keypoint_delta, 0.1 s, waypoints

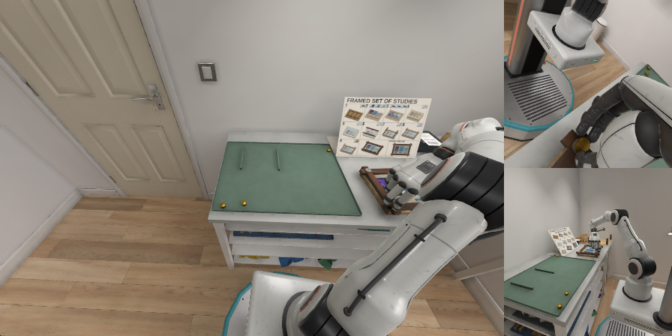R 548 542 353, 0 100 -2, -94 0 -34, 22, tips 16 44 177, 34 87 178, 8 88 178, -14 58 82, -31 59 75. Base. Camera 609, 0 71 71, 100 0 0

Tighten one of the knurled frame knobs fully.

R500500500504501501496501498t505502500i500501501m501500500r500499510l501498508 B500500500
